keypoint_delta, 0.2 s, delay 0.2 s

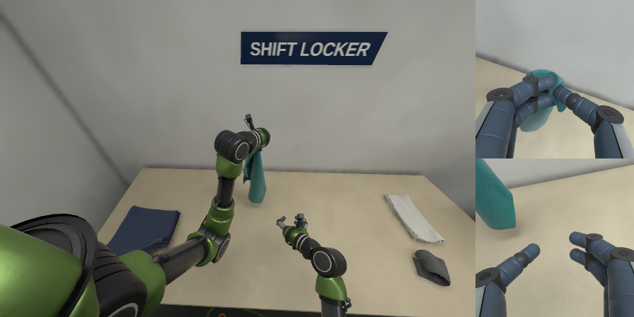R 228 661 333, 16 59 79, 98 0 -19, 35, tips 0 -27 146, 12 26 147, -12 26 147. L 73 371 528, 9 57 81, 96 -28 9, 0, tips 0 6 142, 12 -8 144, -12 -8 144. Base. Head 15 42. Camera 1670, 0 67 74, 100 0 0

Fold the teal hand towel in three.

R476509507511488507502488506t500500500i500501500m500500500 L540522495507500499507500500t500486492i500511495m500512495 B500500500 E501500
